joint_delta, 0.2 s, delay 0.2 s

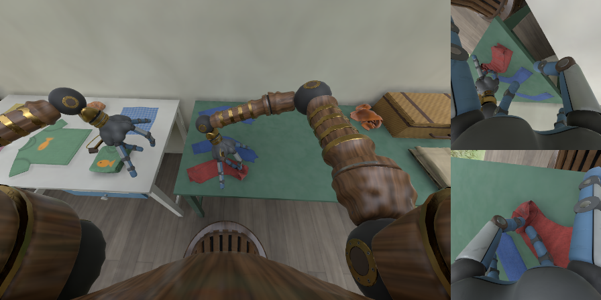R joints 10 84 -114 97 100 -101 30, 472 -56 842, -34 -54 -77, 41 65 -64, 8, tips 0 -15 179, 133 0 168, 0 12 177, -133 0 168. L joints 90 88 -95 125 106 -71 -54, 497 367 988, 4 -43 -90, -8 90 -43, 51, tips 0 35 179, 146 0 157, 0 -35 179, -146 0 158. Torso joints 314. Base. Head 0 56. Camera 107 4 1547, 55 0 -83, 1 -100 0

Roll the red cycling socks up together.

R509504506513495508502519t500492499i513500490m500512501r487500489 L500500500500500500500501t500501500i500500500m500500499r500500500 B500500500
